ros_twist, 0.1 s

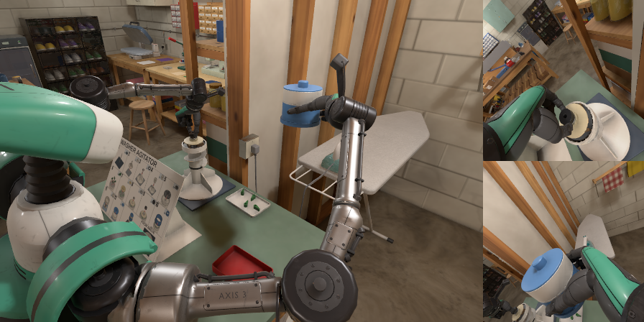R 625 -153 483, 8 93 -37, 100 -9 -2, 91, tips 16 -11 124, 21 96 126, 4 95 126, -13 93 122, -28 94 107. L 588 327 269, 0 -1 -100, -13 -99 1, 15, tips 15 -26 124, 15 -68 125, 7 -44 64, -10 -41 57, -21 -40 52. Base. Camera -12 -542 738, 61 61 -50, 71 -71 0

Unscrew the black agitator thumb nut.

right_twist: {linear: {x: 0.000, y: 0.000, z: 0.000}, angular: {x: 0.00, y: 0.00, z: 0.00}}
right_gripper: {position: 0.076}
right_thumb: {thumb_x: 0.000, thumb_y: 0.000, thumb_z: 0.000}
right_index: {index_x: 0.000, index_y: 0.000, index_z: 0.000}
right_middle: {middle_x: 0.000, middle_y: 0.000, middle_z: 0.000}
right_ring: {ring_x: 0.000, ring_y: 0.000, ring_z: 0.000}
right_little: {little_x: 0.000, little_y: 0.000, little_z: 0.000}
left_twist: {linear: {x: -0.003, y: -0.002, z: 0.005}, angular: {x: 0.00, y: 0.01, z: 0.54}}
left_gripper: {position: 0.000}
left_thumb: {thumb_x: 0.000, thumb_y: 0.000, thumb_z: 0.000}
left_index: {index_x: 0.000, index_y: 0.000, index_z: 0.000}
left_middle: {middle_x: 0.000, middle_y: 0.000, middle_z: 0.000}
left_ring: {ring_x: 0.000, ring_y: 0.000, ring_z: 0.000}
left_little: {little_x: 0.000, little_y: 0.000, little_z: 0.000}
cmd_vel: {linear: {x: 0.000, y: 0.000}, angular: {z: 0.00}}
